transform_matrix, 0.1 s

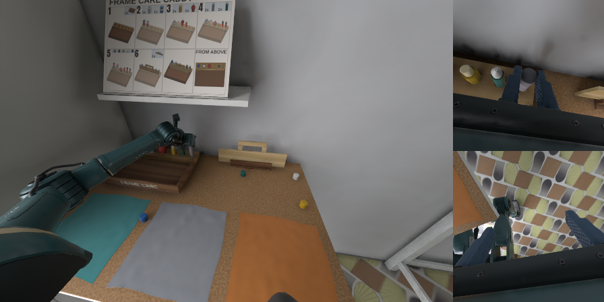R 255 -352 180, 0 1 -100, 0 -100 -1, 110. L 660 390 106, 76 10 -64, 14 -99 0, 23. Base. Head 18 33. Camera 114 28 474, 80 26 -55, 31 -95 0
right matrix: 1.000 -0.001 -0.003 0.255 -0.001 -1.000 0.007 -0.352 -0.003 -0.007 -1.000 0.180; gripper: 0.110
left matrix: 0.636 0.136 0.759 0.660 0.088 -0.991 0.103 0.390 0.766 0.001 -0.642 0.106; gripper: 0.023
base: 0.000 0.000 0.000
head: 0.314 0.578

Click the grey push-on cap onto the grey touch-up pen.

left gripper: 0.038
